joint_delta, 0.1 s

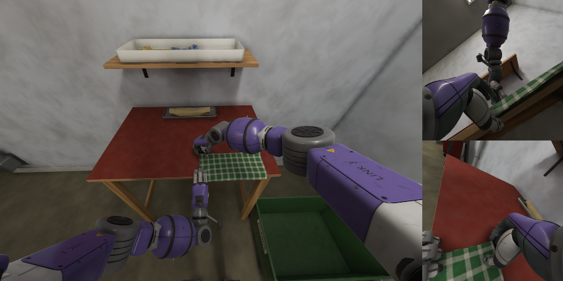R joints 80 9 -103 53 87 -31 -7, 553 46 18, -3 -3 -100, 62 78 -4, 34, tips 15 22 124, 21 71 125, 4 71 125, -13 72 122. L joints 40 12 -104 60 -74 -96 134, 434 35 5, 95 3 -32, -32 -1 -95, 54, tips 15 -12 125, 21 -81 126, 4 -81 125, -12 -81 122. Torso joints 524. Base. Head 0 46. Camera 103 0 581, 70 0 -72, 0 -100 0

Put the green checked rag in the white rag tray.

R499497499496499499500501t500500500m500501499r500500500 L502509500520498497489501t500500500i500500500m500499500r500500500
